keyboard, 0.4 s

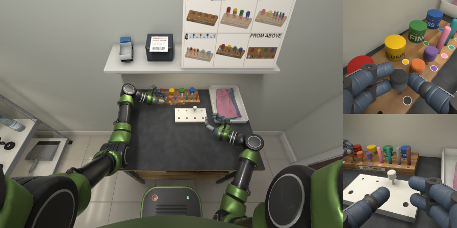R 214 661 398, -32 31 89, 94 0 34, 22, tips 0 -21 146, 12 19 147, -12 19 147. L -51 710 591, 61 54 59, 67 5 -74, 15, tips 0 17 145, 12 -16 146, -12 -16 147. Base. Head 0 57. Camera 787, 0 84 54, 100 0 0

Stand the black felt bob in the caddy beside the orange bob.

L> f10 x15
